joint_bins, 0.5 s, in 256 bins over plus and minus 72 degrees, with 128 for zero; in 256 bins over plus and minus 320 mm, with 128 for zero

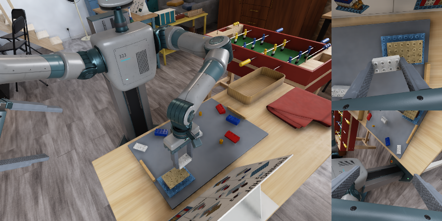R joints -40 124 38 67 161 -112 -12, 510 -445 385, -33 66 -67, 23 -63 -74, 128. L joints 98 0 -103 73 -78 80 -105, 634 -97 89, -2 0 -100, 6 -100 0, 62. Torso joints 613. Camera 989 -353 732, -66 38 -65, 57 82 -10

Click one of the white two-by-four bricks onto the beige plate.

128 128 128 128 128 128 128 255 124 122 128 116 127 128 119 99 128
